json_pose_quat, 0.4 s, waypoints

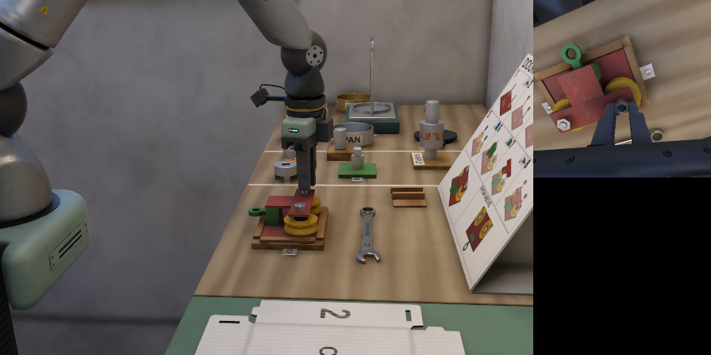R 281 -433 77, 0 0 -100, 96 -26 0, 16. Camera -811 -531 459, 94 14 -32, 14 -99 -4
{"arm": {"position": [0.281, -0.433, 0.077], "rotation": [0.001, 0.795, 0.607, 0.001], "gripper": 0.016}}

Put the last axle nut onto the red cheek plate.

{"arm": {"position": [0.279, -0.430, 0.076], "rotation": [0.002, 0.986, 0.164, 0.001], "gripper": 0.000}}
